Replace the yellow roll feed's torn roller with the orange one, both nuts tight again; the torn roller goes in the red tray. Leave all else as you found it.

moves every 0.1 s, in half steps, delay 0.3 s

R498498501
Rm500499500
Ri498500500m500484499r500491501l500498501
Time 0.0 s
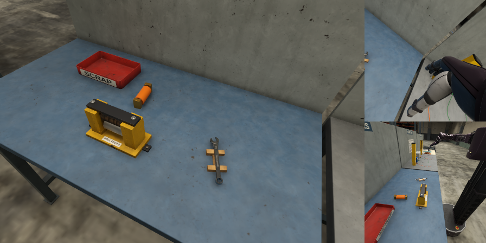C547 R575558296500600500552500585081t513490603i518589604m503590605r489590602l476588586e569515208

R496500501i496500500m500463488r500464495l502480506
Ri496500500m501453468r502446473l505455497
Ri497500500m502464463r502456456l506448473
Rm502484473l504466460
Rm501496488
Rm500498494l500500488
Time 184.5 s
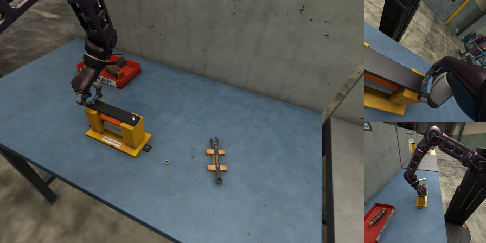C547 R436616374501600500430500429002t514528590i516549591m506537553r492535548l482534543e447517356

R499498498500522500500t500499500i500501500m500499501r500499501l500499501
R496500499500456500500t500497500i500503500
R495500497500410500500
R495500497500386500500
R496500495499380498500
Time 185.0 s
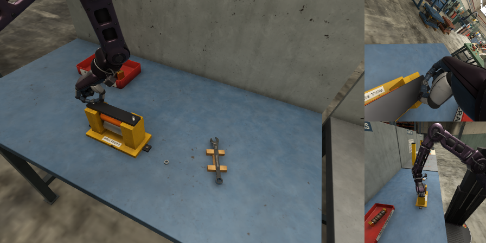C547 R437616374500600500400500495004t514527590i515550591m506537553r492535548l482535543e454512350

R496500495499380498500e462518532
R496498495499380498500
R499498496500380500500
R499500496500378500500t500501500i500501500m500500502r500500501l501500501
R501500496500380500500
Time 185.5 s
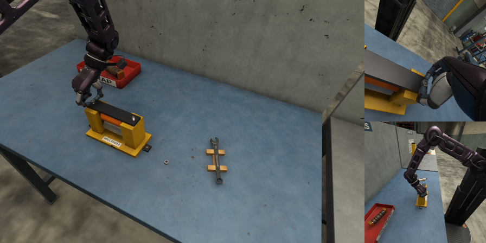C547 R436616373500600500442500419007t514524590i515552591m506537554r492534548l482534544e446517357

R501498496501378497500r500500501
R501498497501380497500r500500501
R501498497499380498500m500500501l500500501e449470505
R501498497500380500500m500499503r500500502l500499502
R502498499500380500500m500499504r500499504l500499503
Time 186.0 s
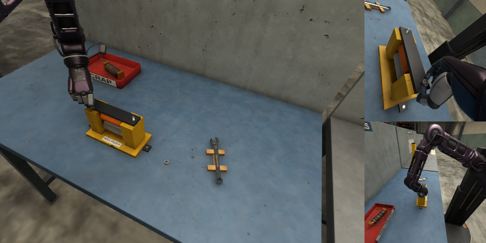C547 R437616373500600500539500408007t514525590i515553591m506537555r492534549l482534544e438516361

R502498499502380499500t501500500m500500504l500499503
R502498499500388500500i500496500m499500504r500500504l500500504
R499498498500426500500
Ri500495500m500500502
Rt500501500i500499500
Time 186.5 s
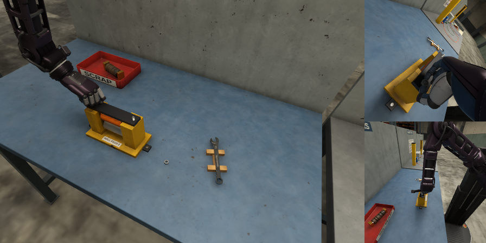C547 R437616373500600500599500486007t514525590i515553591m506536559r492533553l482533547e425508361

Rt500504499i500497498m500501500r500500499l500500499
Rt500506498i501495497m500500497r500500497l500500498
Rt500506498l501500498
Rt500506498i501494497m500500497l501500498
R499498498500524500500t501506498i501494497m500500497r500500498l501500498
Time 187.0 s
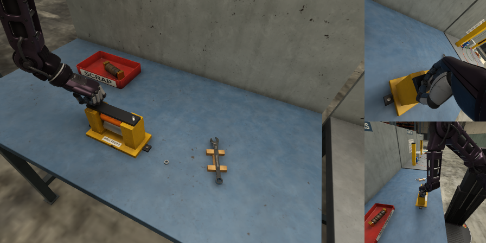C547 R438616373500600500598500518004t515526590i515550592m505536562r492534555l482533550e423507360

R499498498500568500500r500500498
R497498497500604500500i501494497m500500497r500500498l500500498
R495500497500620500500t501507497r500500498l500500498
R495500497500622500500
R495500497501622502500m500500498r500500498l500500498
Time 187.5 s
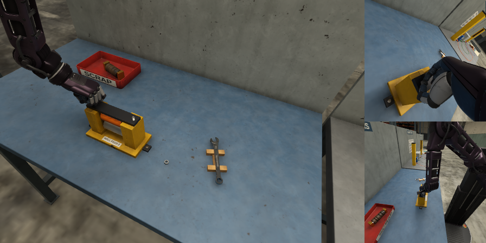C547 R438616373500600500600500499002t514527590i515548591m505536557r492534552l483533547e423507361

R496498499501622502500
R496498499498622501500
R496498499498622501500m500501499r499501499l500501499
R496500499500620500500
R498500501501622502500
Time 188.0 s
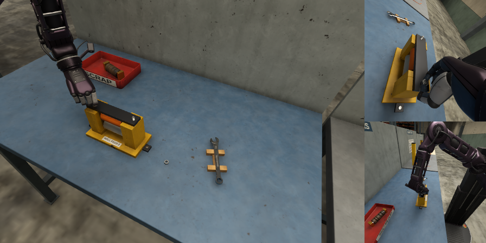C547 R437616373500600501552501414002t514528590i515549591m505536554r492534549l482533544e435514361

R498498501501622502500
R498498501500622500500i501494498r500501499l500501499
R498498501500622500500
R498498501500622500500
R500498500502620499500
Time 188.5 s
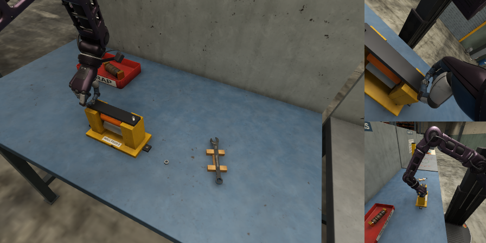C547 R436616374500600500453500412003t514528590i515549591m505537553r491535548l482534543e445517358

R500498500502596499500t501504498i501497498
R499498498500550500500t500501500i500500499
R497498499500490500500t500498500i500502500
R496500499500430500500t500496500i499503500
R493500498500394500500
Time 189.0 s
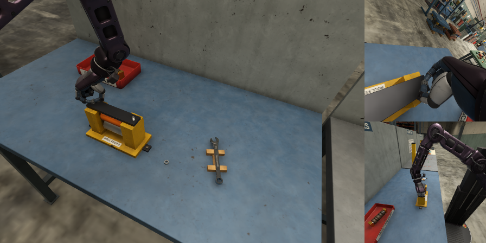C547 R437616374500600500400500490003t514528590i515549592m505537553r491535547l482535543e453512351

R494500496500378500500
R496498495500378500500t500501500i500502500m500500501r500500501l500500501
R498500494499378498500m500500502e461518530
R499500496499378498500m500499504r500498502
R499500496499378498500m500500505r500498503l501498503
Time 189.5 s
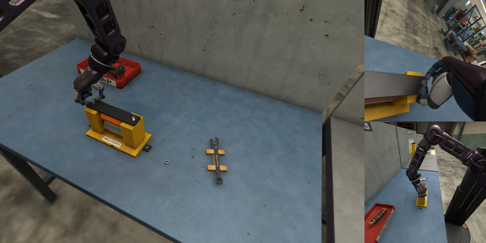C547 R436616374500600500419500441008t514524590i515552592m505537553r491535547l482535543e449516355

R499498496500378500500t501500500m500499504
R501498496500378500500m500500502
R501498496500380500500r500500501l500500501
R501498497501380497500m500500501r500500502l500500501e449472505
R501498497501378497500m500500502l500500502
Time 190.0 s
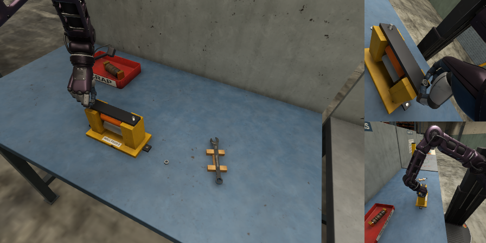C547 R436616373500600500510500400008t514525590i515554592m505537558r492533550l482533545e440517361

R501498497500376500500m500500503r500500502l500500502
R502498499500380500500r500500502l500500502
R504498501500380500500
R500498500500404500500t500505500i500495500r500500502l501500502
R497498497500448500500
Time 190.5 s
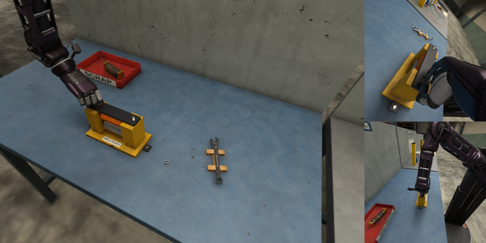C547 R437616373500600500591500458008t515525590i515554592m505536561r492533553l482533548e428510361

R499500498502486499500i501495500
R500500500t500498500i500499499
R500500500502528499500t500500499i501497498
R500498500502570499500t501503497i501495497m500500498r500500498l500500498
R497500499500606500500t501506497i501493497m500500497
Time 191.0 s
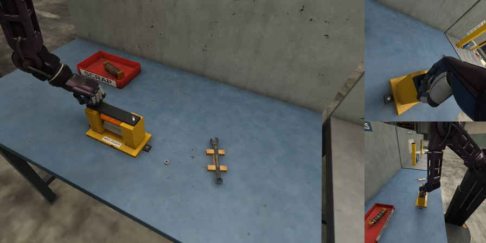C547 R437616373500600500598500520003t515528591i515551592m505536562r492533555l482533550e421506360

R493500498501620502500i500495498r500500497
R493500498499624503500t501508497i501494498m500500497l501500498
R495498497501624502500r500500498
R496500499501624502500m500500497r500500498l501500498
R496500499500622500500r500500498l500500498
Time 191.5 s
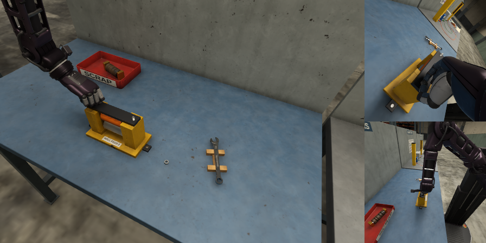C547 R437616373501600501592500462003t514527590i515549591m505537559r492533553l482533548e426509361

R496500499498624501500
R496500501499620503500t502507497m500500498r500500498l500500498
R496500501501622502500
R498498501502620499500
R498498501500620500500m500501498r500501499l500501499
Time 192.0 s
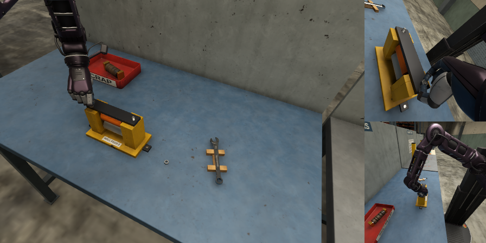C547 R437616373501600500513500401002t514528590i516548592m505537556r492533550l482533546e438516361

R498498501501620502500
R500498500501622502500e529480473
R500498500502622499500
R500500500500596500500t501504499i500497499
R499500498500550500500t501500500i500499500
